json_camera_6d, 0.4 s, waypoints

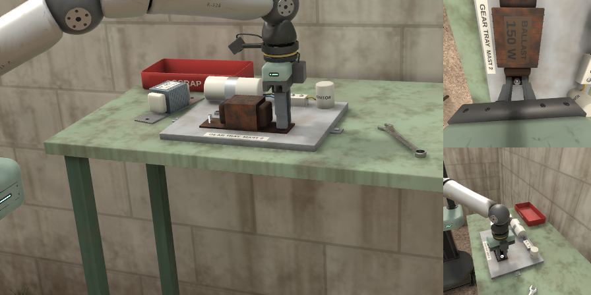R 120 -54 1406, 8 93 37, 30 -38 88, 20. Camera 1388, -8 -93 -37
{"arm": {"position": [0.120, -0.054, 1.406], "rotation": [-0.951, -0.042, 0.307, 0.300, -0.376, 0.877], "gripper": 0.020}}

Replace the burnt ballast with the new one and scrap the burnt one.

{"arm": {"position": [0.120, -0.055, 1.406], "rotation": [-0.329, -0.324, 0.887, 0.941, -0.192, 0.278], "gripper": 0.021}}
